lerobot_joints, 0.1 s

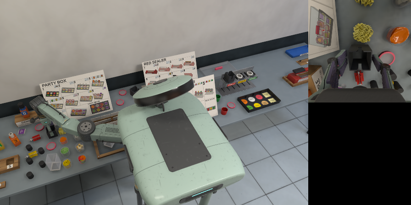R joints -73 92 85 38 -87 -95 121, 639 567 833, 0 0 -100, -100 -6 0, 70. Torso joints 617. Base. Camera -506 277 2107, 65 -24 -72, -35 -94 0
{"j1.pos": -73.1, "j2.pos": 92.0, "j3.pos": 84.8, "j4.pos": 38.5, "j5.pos": -87.1, "j6.pos": -94.9, "j7.pos": 121.3, "grip.pos": 58, "t1.pos": 617.1, "forward.pos": 0.0, "left.pos": 0.0, "turn_left.pos": 0.0}

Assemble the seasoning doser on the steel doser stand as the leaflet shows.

{"j1.pos": -73.4, "j2.pos": 91.9, "j3.pos": 84.7, "j4.pos": 39.0, "j5.pos": -87.1, "j6.pos": -94.7, "j7.pos": 121.1, "grip.pos": 58, "t1.pos": 616.9, "forward.pos": 0.1, "left.pos": -0.2, "turn_left.pos": 0.0}
